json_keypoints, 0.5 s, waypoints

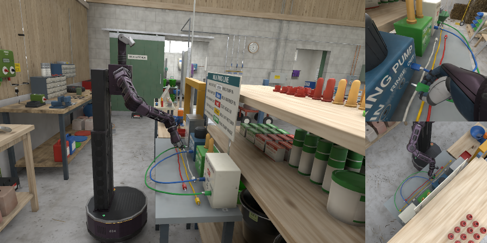R 490 -393 919, 53 19 -83, -6 -96 -26, 15, tips 13 27 103, 20 54 105, 6 55 105, -9 36 47, -18 35 42. Base. Camera 300 -1740 1431, 13 96 -24, 99 -12 6
{"arm": {"points": [426.8, -416.4, 1018.0, 491.0, -376.7, 923.1, 488.9, -410.1, 914.1], "thumb": [13.0, 27.4, 103.5], "index": [19.6, 54.0, 104.9], "middle": [5.5, 55.4, 104.8], "ring": [-8.6, 36.4, 46.8], "little": [-18.4, 34.7, 42.4]}, "base": [0.0, 0.0, 0.000]}

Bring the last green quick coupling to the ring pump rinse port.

{"arm": {"points": [438.6, -415.4, 1008.5, 502.6, -383.5, 911.6, 501.3, -403.0, 906.4], "thumb": [14.0, 39.9, 99.4], "index": [18.6, 47.0, 102.8], "middle": [4.9, 48.2, 101.7], "ring": [-9.1, 35.9, 46.3], "little": [-17.9, 34.0, 43.1]}, "base": [0.0, -0.1, 0.000]}
